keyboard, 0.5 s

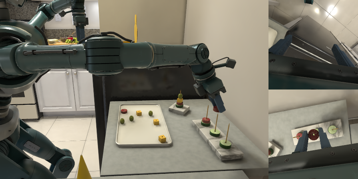R 290 294 628, 49 87 7, 13 1 -99, 29. L -286 122 1097, 0 100 0, -40 0 92, 110. Base. Camera 430, 0 35 94, 100 0 0

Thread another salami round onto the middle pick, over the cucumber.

R> d2 f27 w1 x1
